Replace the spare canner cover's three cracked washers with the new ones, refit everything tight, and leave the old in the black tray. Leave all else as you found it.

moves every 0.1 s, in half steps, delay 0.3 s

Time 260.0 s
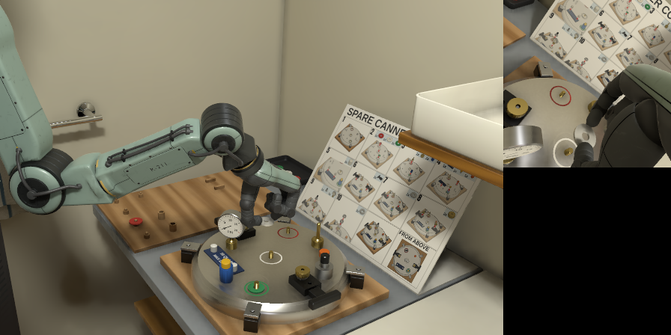C523 R512637497499600500583501556013t522534629i524578631m508554576r487552568e409607482

R499532502
R500520500
R500510500
R499504502
hold
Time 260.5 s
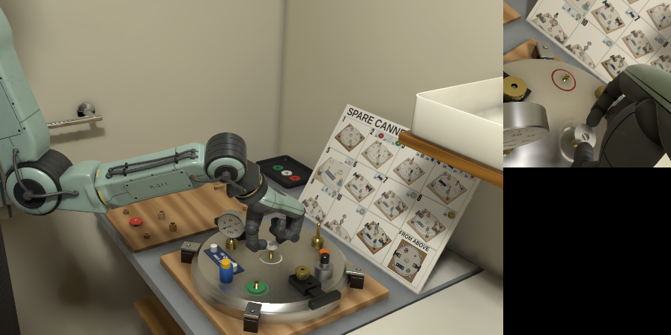C523 R514649496500600500584500555013t522534629i524578631m508554576r487552568e408608482

hold
hold
R501502498
R502504496
R501510498
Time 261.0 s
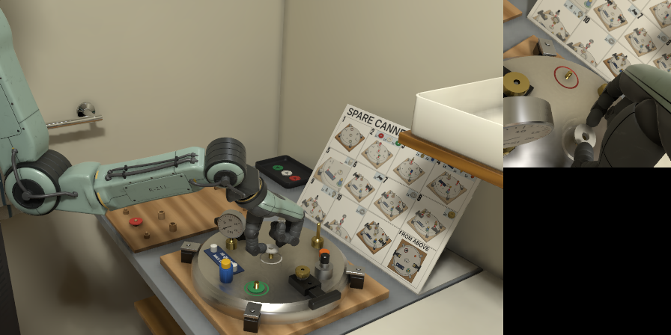C523 R514651496500600500584500555013t522534629i524578631m508554576r487552568e407608483

R501514498
R500516500
R500514500
R498510499
R498506499
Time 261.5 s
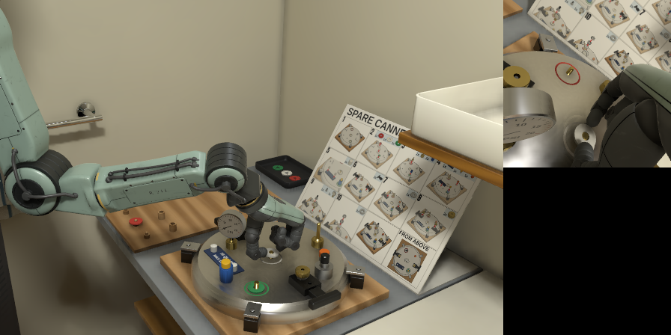C523 R514653495500600500584500555013t522534629i524578631m508554576r487552568e407608482

hold
hold
hold
Rt500501500i500497499
Rt499500500i500499500
R500500500500498500500t500499500i500501500
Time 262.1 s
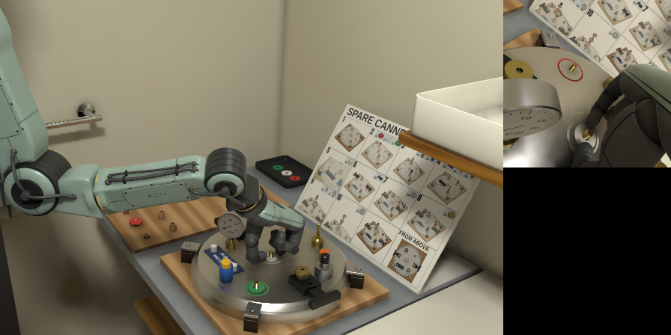C523 R514655495500600500584500555013t522534629i524578631m508554576r487552568e407608482

hold
R500496500t500498500i500502500
R500490500t500496500i499505500m500499506r500498505
R500478500t500497500m500499507r500497508
R500468500m500500507r500497508
